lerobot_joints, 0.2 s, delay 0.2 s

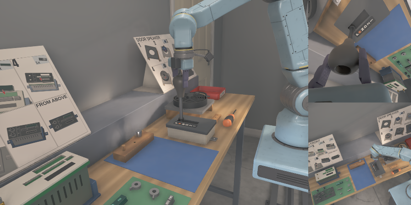R joints -28 13 9 102 -24 76 -41, 418 255 201, 0 0 -100, -84 54 0, 53. Torso joints 502. Base. Camera 119 919 379, 52 -80 -31, -85 -52 -7
{"j1.pos": -28.1, "j2.pos": 13.4, "j3.pos": 8.9, "j4.pos": 102.2, "j5.pos": -23.8, "j6.pos": 76.2, "j7.pos": -40.7, "grip.pos": 73, "t1.pos": 501.7, "forward.pos": 0.0, "left.pos": 0.0, "turn_left.pos": 0.0}

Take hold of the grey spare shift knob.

{"j1.pos": -34.5, "j2.pos": 16.2, "j3.pos": 1.0, "j4.pos": 97.9, "j5.pos": -22.5, "j6.pos": 77.9, "j7.pos": 3.5, "grip.pos": 60, "t1.pos": 501.7, "forward.pos": 0.0, "left.pos": 0.1, "turn_left.pos": 0.0}
